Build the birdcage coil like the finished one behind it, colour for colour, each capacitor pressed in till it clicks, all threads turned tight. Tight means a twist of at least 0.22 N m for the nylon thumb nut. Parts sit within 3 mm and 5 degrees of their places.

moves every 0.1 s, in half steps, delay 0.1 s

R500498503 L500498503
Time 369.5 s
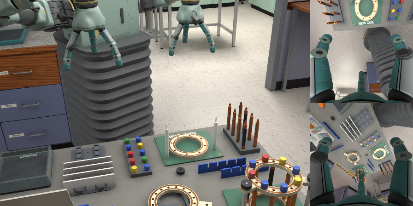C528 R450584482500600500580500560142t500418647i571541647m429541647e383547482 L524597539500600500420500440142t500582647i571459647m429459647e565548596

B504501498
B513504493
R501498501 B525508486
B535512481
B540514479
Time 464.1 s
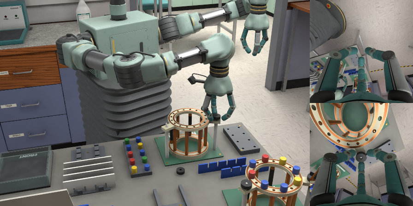C528 R544645501500600500569500573034t500475646i522512646m478513647e475596490 L591615573500600500591500541022t500519647i516490646m484491647e594586637

R496496502500366500500
R496496502500366500500
R497498503500366500500
R497498500500366500500
R497498500500366500500
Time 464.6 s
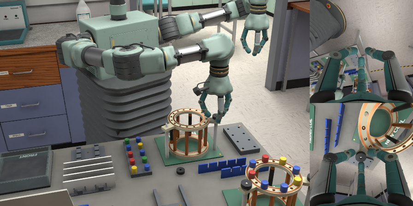C528 R544645501500600499472500596036t500474647i523513646m477513647e474590490 L591615573500600500591500541022t500519647i516490646m484491647e594586637

R497496500500366500500
R497496500500364500500e502490504
R496496502500364500500
R496498502500364500500
R496498502500366500500
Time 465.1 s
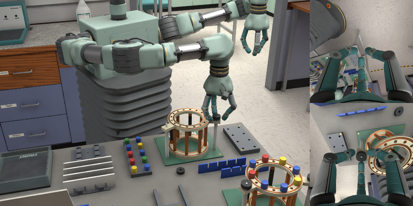C528 R544645501500600499403500525036t500474647i523513646m477513647e474586490 L591615573500600500591500541022t500519647i516490646m484491647e594586637

R497498500500366500500
R497498500500366500500
R497496500500366500500
R496496502501366501500
R496496502501366501500
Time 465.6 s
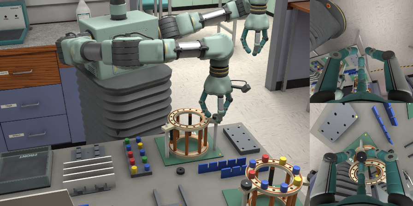C528 R544645501500600500429500429036t500474647i523513646m477513647e474582491 L591615573500600500591500541022t500519647i516490646m484491647e594586637

R497496500500364500500
R499498501500364500500e503498506
R497498503500364500500
R496498502500366500500
R496498502500366500500
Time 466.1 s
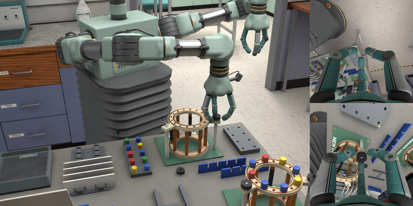C528 R544645501500600500525500403036t500474647i523513646m477513647e474580492 L591615573500600500591500541022t500519647i516490646m484491647e594586637

R497498500500366500500
R497496500500372500500
R497496500500412500500
R496498502500456500500
R496498502
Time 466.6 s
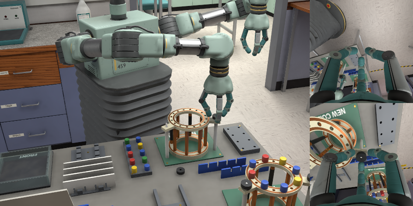C528 R544645501500600500587500450036t500474647i523513646m477513647e474578493 L591615574500600500591500541022t500519647i516490646m484491647e594586637

R496498502500498500500
hold
Rt500504500i497498500m504498500
R497496500500502500500t500505500i496498500m505497500
R497496500500504500500t500505500i496498500m505497500
R497496500500506500500t500504500i496498500m504498500
